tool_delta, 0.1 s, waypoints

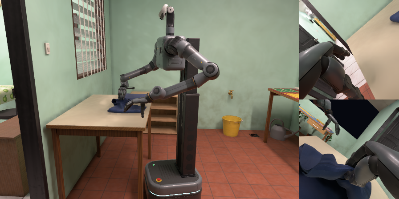R -235 430 1824, -4 82 -58, -6 -58 -81, 4, tips 15 37 122, 24 56 126, 6 59 126, -13 50 122. L -101 416 1364, -33 94 5, 93 33 -15, 96, tips 17 13 122, 29 -105 124, 6 -108 124, -18 -107 121. Base. Camera 520, 0 23 97, 100 0 0

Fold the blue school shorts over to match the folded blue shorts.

R499496500500500500496t507534483i498477488m500485493r500498499 L500500500t500500500i501499500m500500500r500501500 B500500499
